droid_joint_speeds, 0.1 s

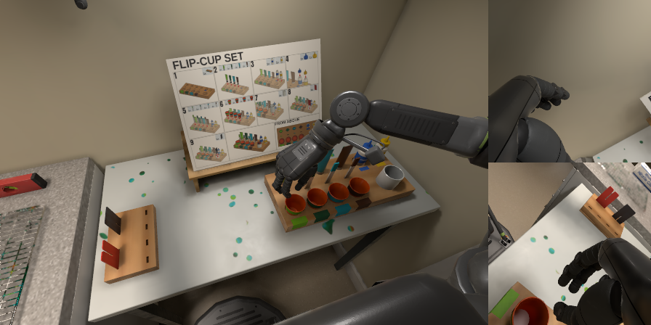R joints 66 71 -75 117 111 -67 -60, 323 -228 149, -1 -1 -100, -15 99 0, 18, tips 15 30 125, 24 63 126, 6 63 125, -10 40 67, -21 40 60. L joints 106 12 -55 61 56 -104 38, 582 92 513, 0 0 -100, -100 0 0, 96, tips 15 12 123, 21 -106 124, 4 -106 125, -13 -107 122, -28 -104 102. Torso joints 350. Base. Head -17 50. Camera 70 -25 617, 61 -19 -77, -29 -96 0

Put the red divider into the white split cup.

[0.11, -0.62, -0.12, 0.15, -0.53, 0.18, 0.96, 0.81, 0.000, 0.000, 0.000, 0.000, 0.000, 0.000, 0.000, 0.000, 0.000, 0.000, 0.000, 0.000, 0.000, 0.000, 0.000, 0.00, 0.00, 0.00, 0.00, 0.00, 0.00, 0.00, 0.00, 0.000, 0.000, 0.000, 0.000, 0.000, 0.000, 0.000, 0.000, 0.000, 0.000, 0.000, 0.000, 0.000, 0.000, 0.000, 0.001, 0.000, 0.000, 0.00, 0.00, 0.00]
